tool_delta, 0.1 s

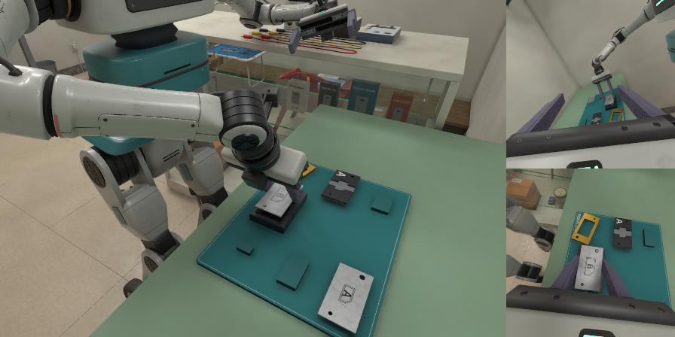R 54 400 474, 27 84 47, 86 1 -51, 55. L 158 188 774, -24 7 -97, -90 34 25, 128. Base. Camera 457, 0 59 81, 100 1 0

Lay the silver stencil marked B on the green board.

R497500505500500500494 L500500500 B500500500
